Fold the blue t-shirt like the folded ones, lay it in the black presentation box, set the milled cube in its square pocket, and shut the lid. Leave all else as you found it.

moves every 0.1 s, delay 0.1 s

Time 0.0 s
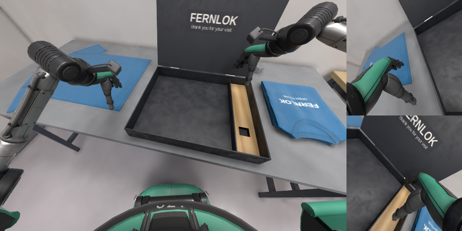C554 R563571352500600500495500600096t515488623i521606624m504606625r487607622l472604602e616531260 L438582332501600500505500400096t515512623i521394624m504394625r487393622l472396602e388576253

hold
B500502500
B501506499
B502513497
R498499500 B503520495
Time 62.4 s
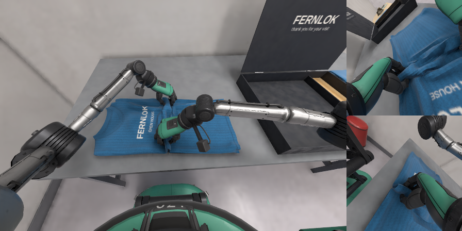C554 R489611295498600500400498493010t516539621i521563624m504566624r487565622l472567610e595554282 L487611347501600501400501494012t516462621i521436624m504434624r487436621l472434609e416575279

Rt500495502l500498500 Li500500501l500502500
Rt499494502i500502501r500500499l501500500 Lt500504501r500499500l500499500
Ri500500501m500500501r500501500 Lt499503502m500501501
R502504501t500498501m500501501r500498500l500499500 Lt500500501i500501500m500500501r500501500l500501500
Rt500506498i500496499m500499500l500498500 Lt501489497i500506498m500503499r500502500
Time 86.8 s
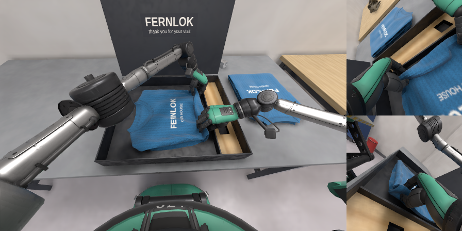C554 R526605306466594499406466495004t515542622i520561626m504560625r488557622l472557610e618544251 L523604359486599500401486495005t516460623i521440626m504441625r487446622l473445609e457547293

hold
hold
L500500500
Rt502513495i500489496m500497499r500501499l500503500 Lt501484493i499511496m500504498r500497500l499496501
Rt501497500i501500499m500503500r500507499l500507500 Lt500501499i500500499m500496500r500491500l499490501
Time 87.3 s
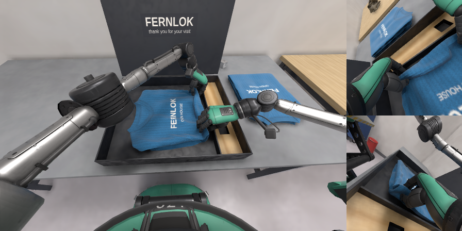C554 R526605306466594499406466495004t515542622i520561626m504560625r488557622l472557610e618544251 L523605359486599500401486495005t516460623i521440626m504441625r487446622l473444609e457547293

Rt500485502i501507500m500507501r500508499l500509500 Lt499513501i500493499m500492500r500490499l500488500
Rt500483502i501508500m500508501r500510500l500508500 Lt499514501i500492500m500491500r500491500l501492500
Rt499485501i500508500l501507500 Lt499514501i500492500r500492500l501493499
Rt500494501i500503500m500502500 Lt500506500i500497500m500498500
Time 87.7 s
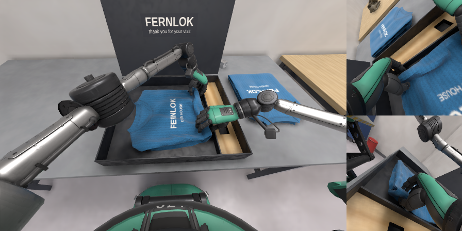C554 R526605306466594499406466495025t515528624i521567625m504568626r487567622l472567610e618544251 L523605359486599500401486495025t515472624i521433625m504432625r487435621l472433610e457547293

Rt500499500r500501500 Lt500501500
Ri500499500 Li500501500
Rt500501500
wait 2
R500496500t500495500i500504500m500504500r500504500l500505500 L501496500t500504500i500496500m500496500r500496500l500496500
R500492499t500494500 L501492500499500499500
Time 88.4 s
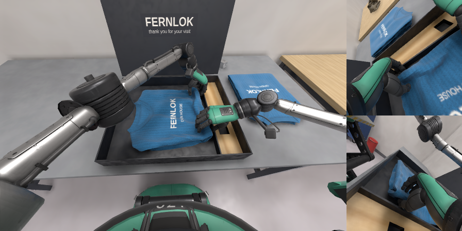C554 R526605306466594499406466495028t515526624i521569625m504568625r487569622l473570610e618544251 L523605359486599500401486495029t515475624i521431625m504432625r487431622l473429609e457547293

R500489499500500499500t500496500 L502489500
R501488500 L501488500500500498500e494493503
R501487500 L501487500e492493503
R501487500500500499500 L500486500500499498500e491493503
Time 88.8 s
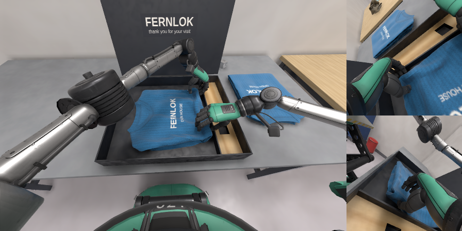C554 R526601306467594499406467495037t515521624i521573625m504572625r487573622l473575610e618543251 L524601359487599499401487495037t515479624i521427625m504428625r487427622l473425609e456545294

R502486500 L501485499500500498500e492494503
R503484500500501499500t500498500i500502500m500503500r500503500l500502500 L499484499500499498500t500503500i500497500m500497500r500497500l500497500e489493504
R504484500499505498500t500492500i500508500m500508500r500508500l500508500 L497485498500497497500t500508500i500492500m500491500r500491500l500492500e481494505
R506483502499509498500t500491500i500509500m500509500r500509500l500509500 L493483497500493497500t500509500i500491500m500491500r500491500l500493500
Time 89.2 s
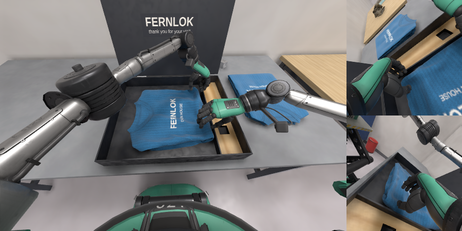C554 R527595306468595499405468496037t515520624i521573625m504573625r487574622l473575610e619540249 L524595359490599500401490494038t515479624i521427625m504427625r487426622l473425609e452542295

R511483504500512498500 L483483494500490497500i500494500
R515482504500514499500 L474481490500488497500l500497500
R520482506500516498500 L464481487501487497500
R523482507499517498500 L458482484501487497500
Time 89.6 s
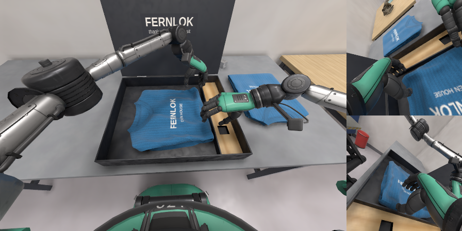C554 R531588307471596503405471511054t515512624i521582625m504582626r487582622l473584610e621534243 L518588356494600499402494482055t515488624i521418625m504418625r487418622l473417609e436541297

R524484508499517498500 L455484482500487497500e439496486
R523486508500517498500 L455487482500487497500e444495482
R523489508500517498500 L457489484500485498500e450494480
R521491508499517499500 L459492484499484499500
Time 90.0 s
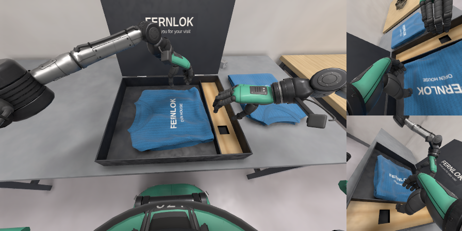C554 R541581311475596509410474534055t515512624i521582625m504582626r487582622l473584610e622526233 L500581350499600500407499463055t515488624i521418625m504418625r487418622l472416609e410540291

R520493508498517499500 L459493484499483500500
R520493509498517499500 L458492484499483501500
R519494510499516498500e499493489 L458493484499484501500
R519494511499516498500 L458494484499484501500
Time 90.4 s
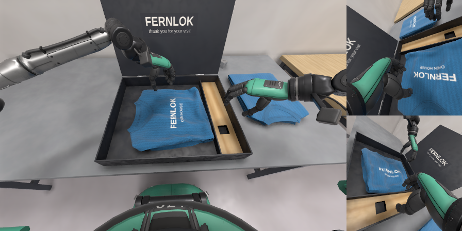C555 R550578314479597513421476556055t515512624i521582625m504582626r487582622l473584610e621521226 L482578343500600500419500441055t515488624i521418625m504418625r487418622l472416609e393538281

R518494511499515499500 L459495484500485501500
R517496510499515499500 L459496484500485501500
R516496510499514498500 L460496485499486500500
R516496511499514498500 L462496485499487500500
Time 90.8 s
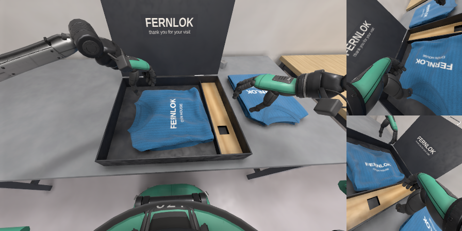C554 R558576319484598515435478573055t515512624i521582625m504582626r487582622l473584610e621519223 L465576337500600500434500425055t515488624i521418625m504418625r487418622l472416609e380536268

R515497510499513499500 L464497486499488501500
R514498510499512499500 L465498487500488501500
R512499509499511499500 L467499488500489500500
R511499509499510499500 L470499488500490500500
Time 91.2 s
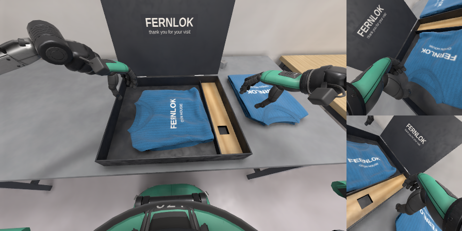C554 R564575324489598516449481584055t515512624i521582625m504582626r487582622l473584610e620517223 L449575331500600500449500414055t515488624i521418625m504418625r487418622l472416609e372535255

R510499508500509499500 L473499489499491500500
R509499507500508499500 L476499490499492501500
R506499504 L485500494
L495500498
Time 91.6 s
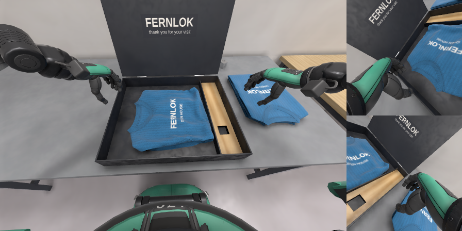C554 R569575327492598516461482590055t515512624i521582625m504582626r487582622l473584610e621517224 L438574326500600500461500408055t515488624i521418625m504418625r487418622l472416609e368533243

hold
L500499501500500500500
L500499500
hold
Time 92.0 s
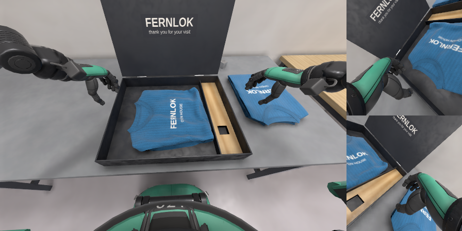C554 R569575328493598516462482591055t515512624i521582625m504582626r487582622l473584610e620517224 L436574326500600500462500407055t515488624i521418625m504418625r487418622l472416609e367533242

R499500499
R499501499
hold
hold
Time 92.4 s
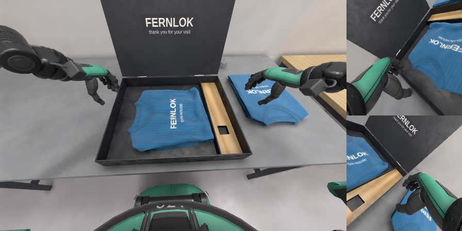C554 R569575327493598516462482591055t515512624i521582625m504582626r487582622l473584610e620517224 L436574326500600500462500407055t515488624i521418625m504418625r487418622l472416609e367533242

L500500500
hold
L502501498500501500500t500493500i500506500m500505500r500506500l500506500
L505502495500504500500t500488500i500511500m500511500r500511500l500512500
L507503491500507500500t500488500i500512500m500512500r500512500l500513500
L509504489500509500500t500489500i500512500m500512500r500512500l500512500
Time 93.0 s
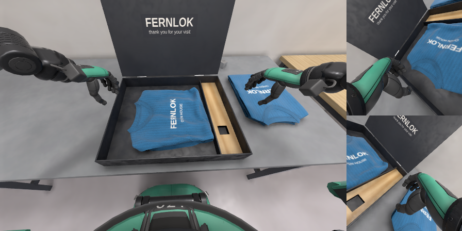C554 R569575327493598516462482591055t515512624i521582625m504582626r487582622l473584610e620517224 L438575325500600500459500409040t515480624i521426625m504425625r487425622l472424609e367533242

L510505488500510500500t500490500i500512500m500512500r500512500l500511500
L511506487500511500500t500491500i500505500m500505500r500505500l500505500
L512507486500512500500t500497500i500505500m500505500r500505500l500504500
L514508485500512499500t500497500i500502500r500502500
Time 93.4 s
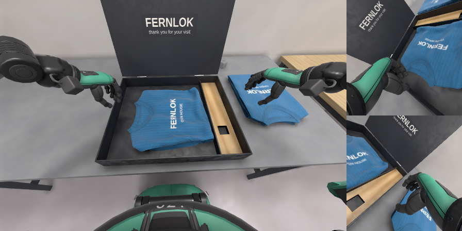C554 R569575327493598516462482591055t515512624i521582625m504582626r487582622l473584610e620517224 L442577319499600500446500416017t515469624i521437626m504437625r487437622l472435609e367533240

L514508484500513499500t501496499i500505499
L515509482500514500500t500499500i500501500
L515510482500515500500t500499500
L516511482499515500500
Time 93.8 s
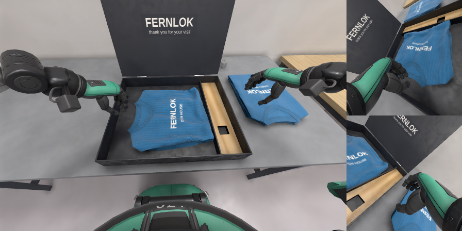C554 R569575327493598516462482591055t515512624i521582625m504582626r487582622l473584610e620517224 L448581313500600500431500428012t515467624i521441625m504439625r487439622l472437609e367534239

L516511482499515500500i500499500
L517511481500515499500
L517511480500516499500
L518511479500516500500e501502506
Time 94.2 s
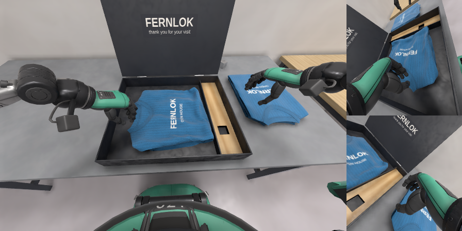C554 R569575327493598516462482591055t515512624i521582625m504582626r487582622l473584610e620517224 L455586305500600500417500445012t515466624i521440625m504439625r487439622l472437609e367535240

L519511479500515500500e502501509
L519511479500515500500
L517511480499514500500
L516512482499514500500
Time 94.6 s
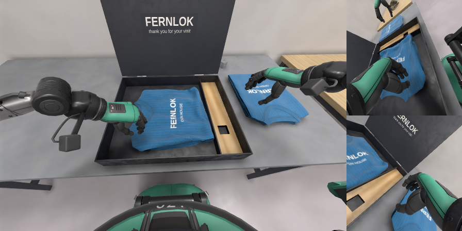C555 R569575327493598516462482591055t515512624i521582625m504582626r487582622l473584610e620516224 L463590296500600500406500465012t515466624i521439625m504439625r487439622l472437609e368536244

L513513484500513500500
L510514487500512499500
L507514491500509499500
L504516494500506500500
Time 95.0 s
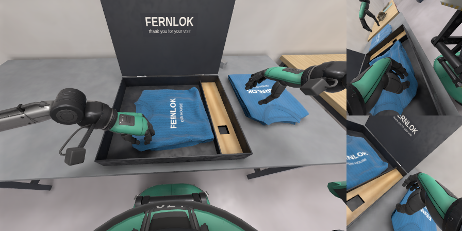C554 R569575327493598516462482591055t515512624i521582625m504582626r487582622l473584610e620516224 L468596290500600500402500482012t515466624i521439625m504439625r487439622l472437609e369539248

L503519496500503500500
L502520497
L500516498
L500508499
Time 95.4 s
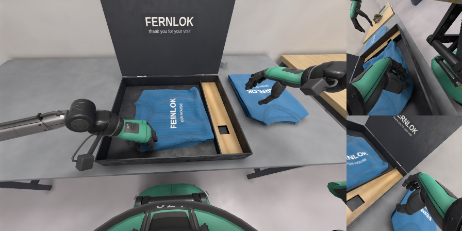C554 R569575327493598516462482591055t515512624i521582625m504582626r487582622l473584610e620516224 L469604288500600500401500486012t515466624i521439625m504439625r487439622l472437609e370542249

hold
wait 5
L500500500
L500501500
hold
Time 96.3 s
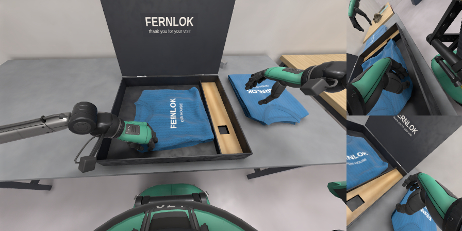C554 R569575327493598516462482591055t515512624i521582625m504582626r487582622l473584610e620516224 L469605288500600500401500486012t515466624i521439625m504439625r487439622l472437609e370542249

L500501500
L500501500
hold
L500501500
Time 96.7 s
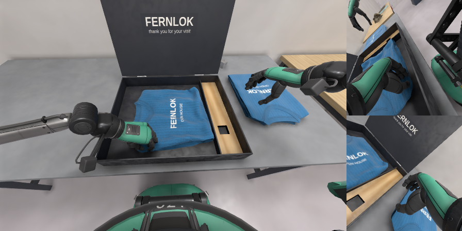C554 R569575327493598516462482591055t515512624i521582625m504582626r487582622l473584610e620516224 L469605288500600500401500486012t515466624i521439625m504439625r487439622l472437609e370543249

hold
L500501500
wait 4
L500501499
L499503499
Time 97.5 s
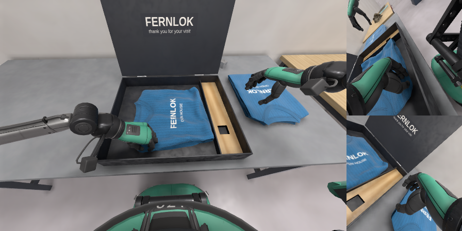C554 R569575327493598516462482591055t515512624i521582625m504582626r487582622l473584610e620516224 L469606288500600500401500486012t515466624i521439625m504439625r487439622l472437609e370543249

L499504500
L499505500m499500500
L500505500
L500505500
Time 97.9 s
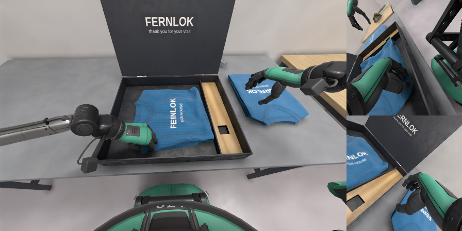C554 R569575327493598516462482591055t515512624i521582625m504582626r487582622l473584610e620516224 L469607288500600500401500486012t515466624i521439625m504440625r487439622l472437609e370543249

L500505500
L500499500m500499501
hold
Lt500501500m501498501
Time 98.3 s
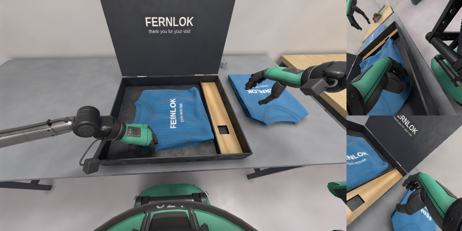C554 R569575327493598516462482591055t515512624i521582625m504582626r487582622l473584610e620516224 L469608288500600500401500486012t515466624i521439625m503440624r487439622l472437609e371544249

Lm501498501
hold
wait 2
L500500502
L500501503
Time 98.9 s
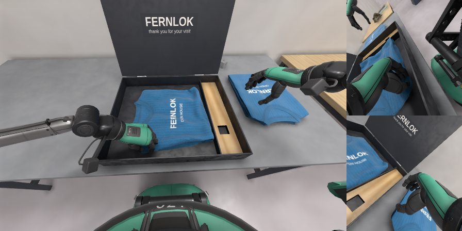C554 R569575327493598516462482591055t515512624i521582625m504582626r487582622l473584610e620516224 L469608288500600500401500486013t515467624i521439625m504440625r487439622l472437609e371544249

L499501504
L499500505m499498501
L500500506
L500501507
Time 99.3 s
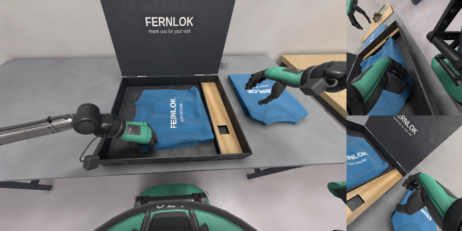C554 R569575327493598516462482591055t515512624i521582625m504582626r487582622l473584610e620516224 L469608290500600500401500486013t515467624i521439625m504440625r487439622l472437609e371544250

L500501507
L499500507
L499500506500501501500
L500500506
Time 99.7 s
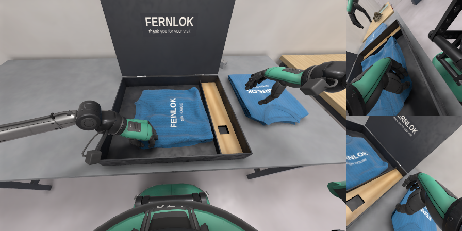C554 R569575327493598516462482591055t515512624i521582625m504582626r487582622l473584610e620516224 L468608292500600500401500486013t515467624i521439625m504440625r487439622l472437609e371544251

L500501505500500500500
L500501504
Lm500497501
hold
